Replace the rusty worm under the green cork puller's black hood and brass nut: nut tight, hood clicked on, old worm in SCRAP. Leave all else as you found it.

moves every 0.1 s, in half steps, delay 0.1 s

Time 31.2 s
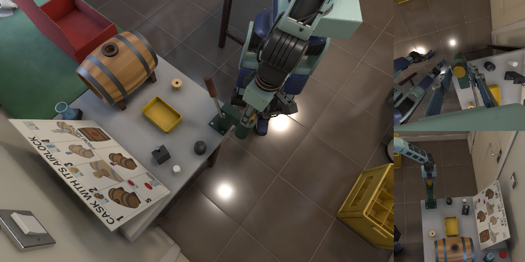C568 R543655326500600500422500437046e576523378

R501500502502604499500
R501500502502606499500e520502487
R500500500501604502500
R499500498501598502476
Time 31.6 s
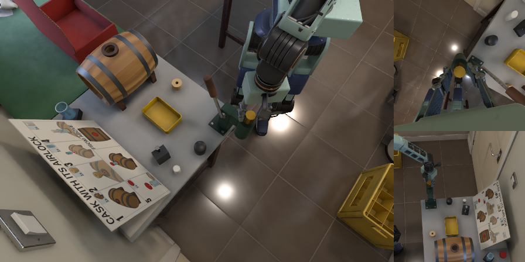C568 R543655326500600500400500501046e580523376

R499500498500564500500
R500500500500526500500
hold
hold
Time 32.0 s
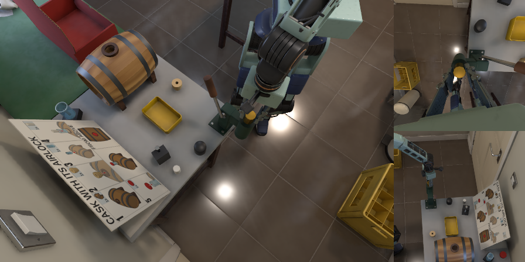C568 R543655326500600500408500540032e584524374

R500500500500452500500
R500500500500406500500
R500500500500392500500
R500498500500390500500e468496521
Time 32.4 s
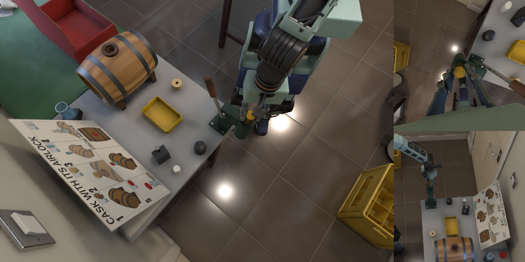C568 R543655326500600500400500496032e582523375

R498498501500390500500
R498498501497390499500
R498498501497388499500
R498496501500390500500
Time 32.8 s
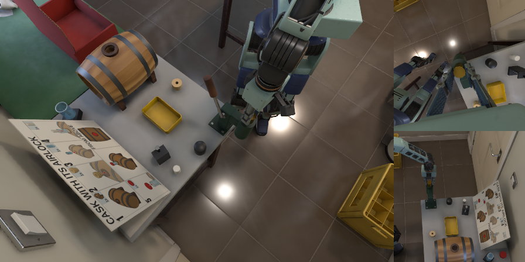C568 R543655326500600500436500423032e575523379

R498496501500388500500
R498496501497390499500
R497496499497392499500
R497496499500390500500e471502517
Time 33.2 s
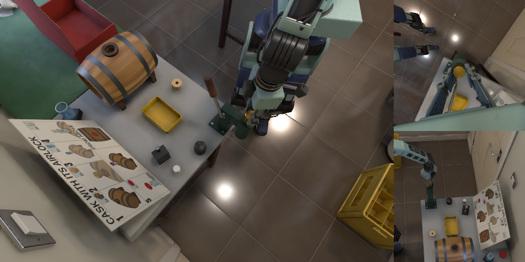C568 R543655326500600500514500401032e570523382

R499494498500388500500
R499494498497390499500
R499494498497390499500
R499494498499390498500
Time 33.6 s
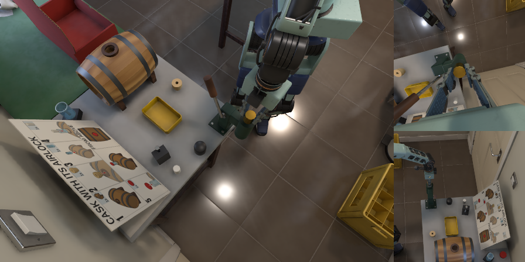C568 R543655326500600500583500444032e564523385

R499494498499390498500
R499492498499390498500e467506522
R501492497499388498500e464508521
R501492497499390498500e466508520
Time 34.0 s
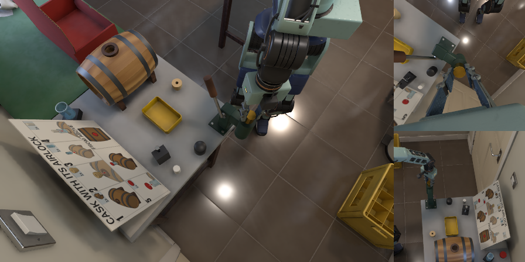C568 R543655326500600501597500525032e558525388

R502492499499392498500
R502492499499390498500
R502492499499390498500
R502492499501390497500
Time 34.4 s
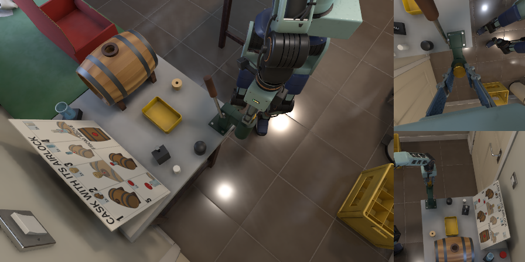C568 R543655326499600500547500588032e551527392

R502492499501392497500
R502492499499390498500e459522522
R503492501499390498500e458526523
R503492501501388497500
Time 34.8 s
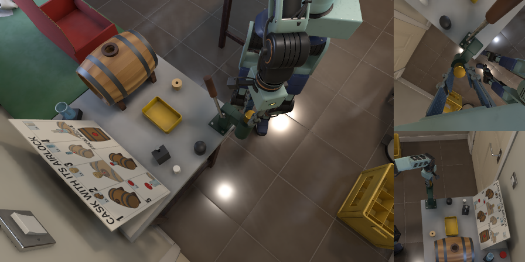C568 R543655326499600500466500594032e543531395

R503492501501390497500
R503492501499388498500
R501492502499390498500
R501492502499398498500
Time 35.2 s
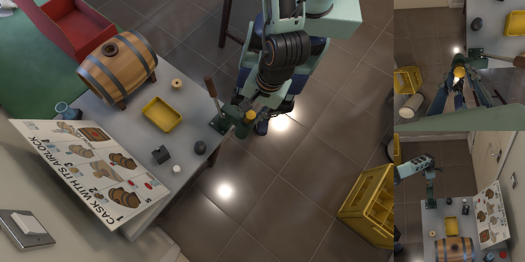C568 R543654325499600500404500529032e534538400

R501494502500436500500
R501496502502478499500
R501496502502496499500
hold
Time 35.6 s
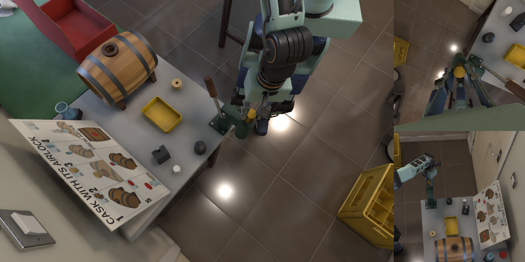C568 R543653325500600500400500500032e531540402

hold
hold
R500472500
R500444500500502500500
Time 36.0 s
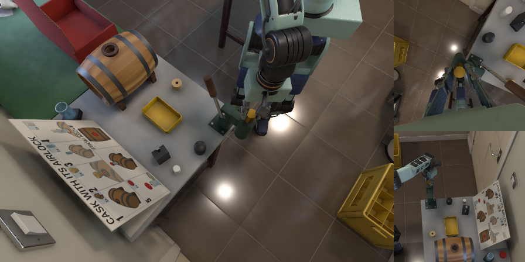C568 R543653326500600500400500500032e531540402

R493434497500516500500e515478519
R483446489500530500500
R466462482502536499500
R456474477500536500500
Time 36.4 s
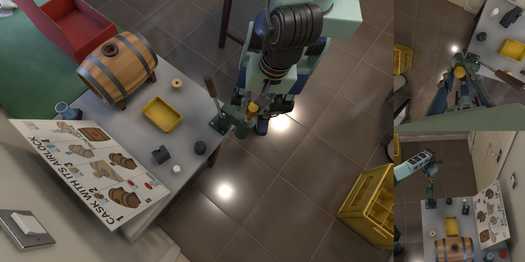C568 R540640324500600500401500515032e534536405

R446488476500538500500
R442498478500538500500
R441504479500536500500
R441506486499536503500
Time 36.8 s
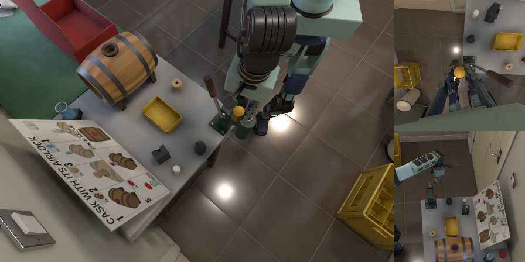C568 R528638319501600500409501542032e534537402

R441510491499536503500
R441514494498536501500
R441520498498536501500
R443524501499538503500
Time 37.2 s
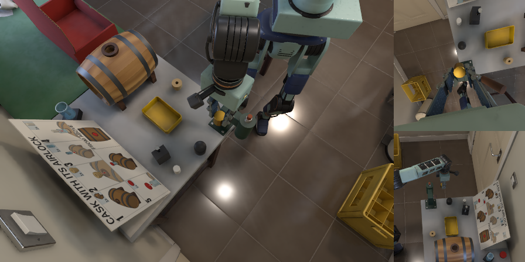C568 R515641317501600500424500565032e532541399

R448530505501536502500
R451534509500536500500
R454540511500536500500e482524498
R459542510498538501500e482526498
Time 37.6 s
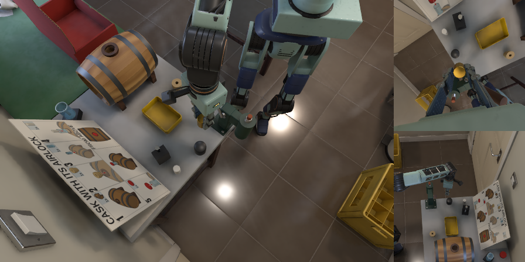C568 R504648319501600500445500584032e529545397

R463548510498538501500
R467550512501536502500
R473552510501534502500
R477556508500536500500
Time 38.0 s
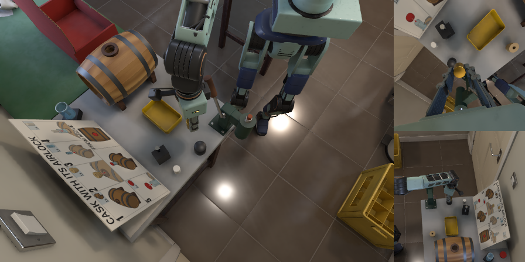C568 R495660322500600500474500597032e524552396

R479556509500536500500
R482558509499538503500
R487558506499538503500
R492558506500536500500
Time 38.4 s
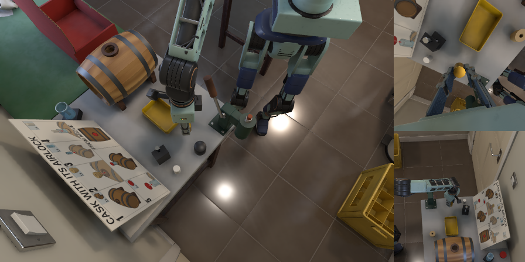C568 R492672323500600500499500600032e523557393

R493560504500536500500
R494560502500536500500
R497554502500536500500
R498548501500534500500
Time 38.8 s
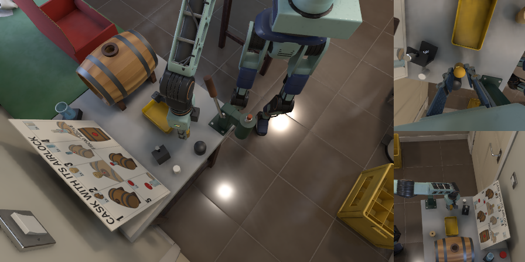C568 R490686324501600500529499596032e521565388

R500544500498522501500e493524490
R500542500e492528491
R498526501e495516496
Re499506498
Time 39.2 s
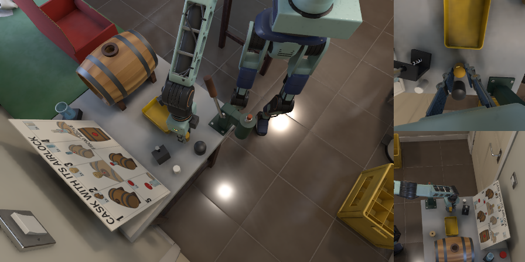C568 R490695324501600500539500592032e520569387

hold
hold
R500502500501500502518
hold
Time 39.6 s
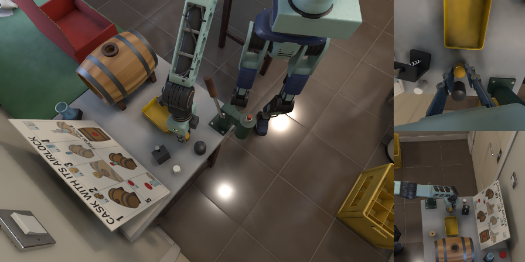C568 R490695324500600500539500592034e520569386

hold
hold
R502494499
R502470499
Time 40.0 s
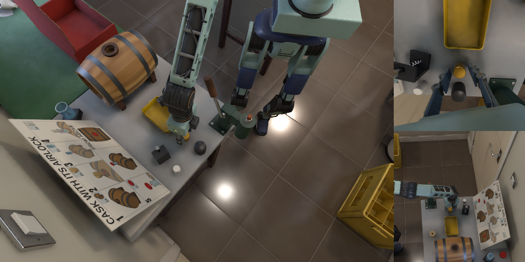C568 R490695324500600500539500592050e520569386

R502442499499500498484
R505418497497506492500
R512404492495514484500
R522400483492518481500
